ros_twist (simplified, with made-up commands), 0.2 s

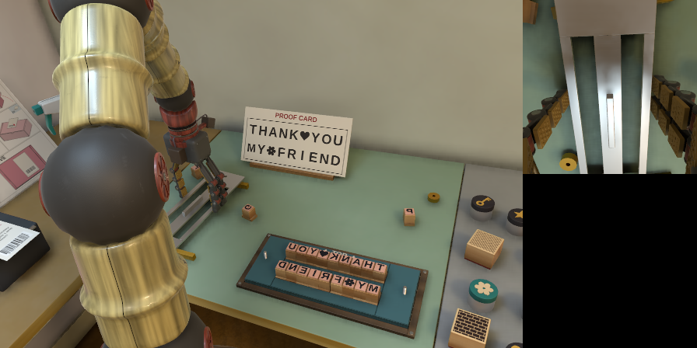R 575 104 27, 0 0 -100, -42 -91 1, 97. Base. Camera -248 -199 675, 81 14 -57, 10 -99 -11

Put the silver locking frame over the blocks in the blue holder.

twist: {linear: {x: 0.000, y: 0.001, z: 0.044}, angular: {x: 0.00, y: 0.00, z: 0.00}}
gripper: {position: 0.089}
cmd_vel: {linear: {x: 0.000, y: 0.000}, angular: {z: 0.00}}
